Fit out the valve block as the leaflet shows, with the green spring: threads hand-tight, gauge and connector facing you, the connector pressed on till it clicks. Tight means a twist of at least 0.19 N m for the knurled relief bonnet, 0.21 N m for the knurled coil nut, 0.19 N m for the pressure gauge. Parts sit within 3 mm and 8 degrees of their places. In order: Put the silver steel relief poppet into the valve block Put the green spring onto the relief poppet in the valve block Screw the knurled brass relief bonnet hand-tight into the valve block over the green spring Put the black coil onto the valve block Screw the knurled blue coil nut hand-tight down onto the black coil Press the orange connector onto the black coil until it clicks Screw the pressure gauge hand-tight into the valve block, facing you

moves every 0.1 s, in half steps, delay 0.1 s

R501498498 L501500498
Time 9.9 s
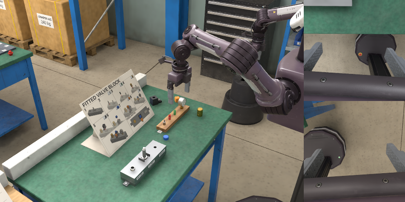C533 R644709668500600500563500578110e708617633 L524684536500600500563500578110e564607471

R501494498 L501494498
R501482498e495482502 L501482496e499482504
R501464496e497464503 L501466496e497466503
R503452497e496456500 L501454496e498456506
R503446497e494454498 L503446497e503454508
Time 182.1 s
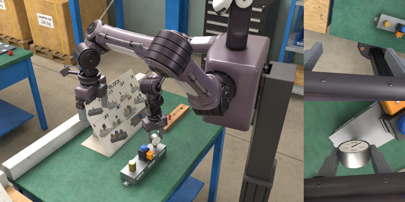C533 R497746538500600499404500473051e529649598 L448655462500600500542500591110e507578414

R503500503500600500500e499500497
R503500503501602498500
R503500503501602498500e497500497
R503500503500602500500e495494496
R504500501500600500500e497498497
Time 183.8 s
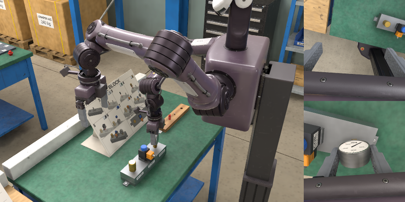C533 R496746538500600500527500596051e531653599 L447655462500600500542500591110e507578414

hold
hold
hold
hold
R502498501500476500500
R502498501500434500500
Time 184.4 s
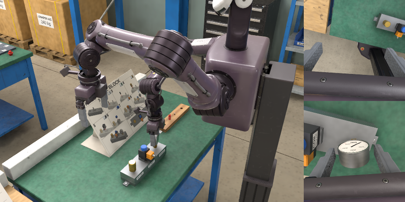C533 R497746539500600500520500598067e531653599 L448655462500600500542500591110e507578414

R503498499500408500500
R503498499500400500500
R502498501500398500500e488472493
R504498501500398500500
R504498501500398500500e490472494
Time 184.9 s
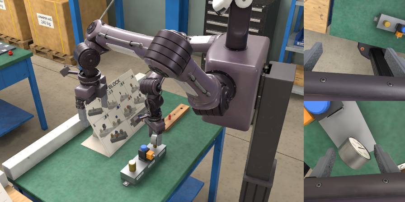C533 R497746538500600500432500573067e528646598 L447655462500600500542500591110e507578414

R504500501498400499500
R502498501498400499500e487470489
R502498501499398502500
R502498501499398502500
R502500501500400500500e486468481
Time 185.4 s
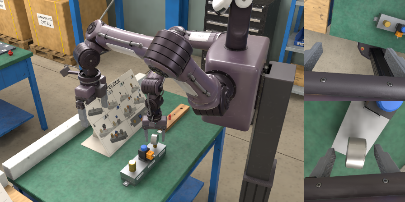C533 R497746539500600500401500484067e525639595 L447655462500600500542500591110e507578414

R504498501500400500500
R504498501500398500500
R502498501500398500500
R502498501500400500500
R502498501500400500500e495484491
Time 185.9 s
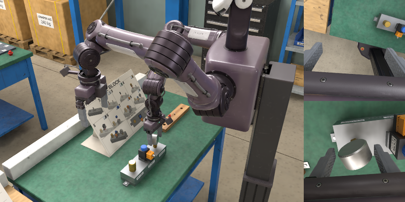C533 R497746538500600500458501409067e522630590 L447655462500600500542500591110e507578414

R504500501500398500500e498494495
R504500501498398499500e499496497
R502498501498400499500e500502500
R500498500499400502500e499500497
R504500501499398502500e500504500
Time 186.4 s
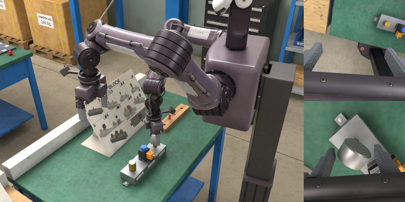C533 R497746539500600500543500410067e522629590 L448655462500600500542500591110e507578414

R502498501500398500500e499502497
R504500501500398500500e498500495
R504500501500422500500
R502496501500464500500
hold
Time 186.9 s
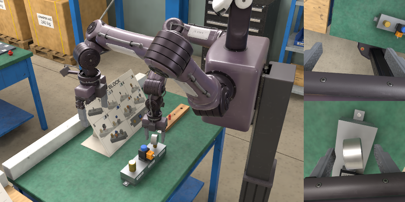C533 R497746539500600501596500473067e521627589 L447655462500600500542500591110e507578414

hold
R504500501500502500460
R504500501500500500460
R502500501500500500460
hold
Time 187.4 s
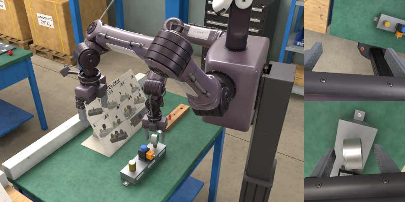C533 R497746539500600501596500473067e521628588 L448655462500600500542500591110e507578414

hold
R502498501499500502465
hold
hold
hold
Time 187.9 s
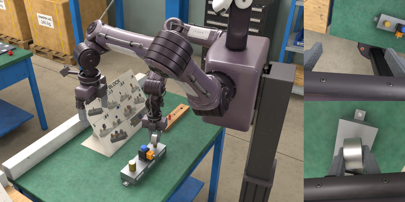C533 R497746538500600500596500473026e521627589 L448655462500600500542500591110e507578414

hold
R504498501500524500500
R504498501500566500500
R504498501500592500500
R504498501500600500500
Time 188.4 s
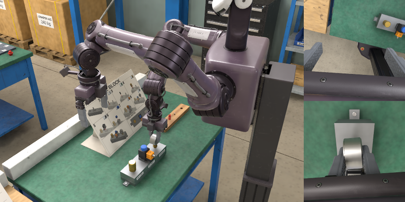C533 R497746538500600500576500436026e523632592 L447655462500600500542500591110e507578414

R504498501500602500500
R502498501500602500500
R502498501500602500500
R502498501500602500500
R502498501500600500500e511526511
